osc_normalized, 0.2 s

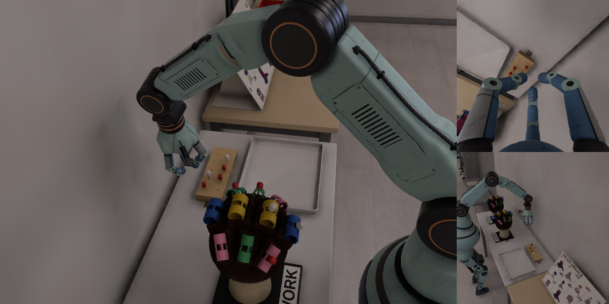R 530 -206 185, -4 -21 -98, 99 8 -6, 22, tips 0 -19 146, 16 10 147, -17 10 147. Base. Camera 223 491 867, 21 -73 -65, -97 -23 -5

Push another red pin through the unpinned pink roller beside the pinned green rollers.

[0.026, -0.233, -0.170, 0.093, -0.034, -0.036, 0.69, 0.000, 0.000, 0.000, 0.000, 0.000, 0.000, 0.000, 0.000, 0.000, 0.000, 0.000, 0.000]
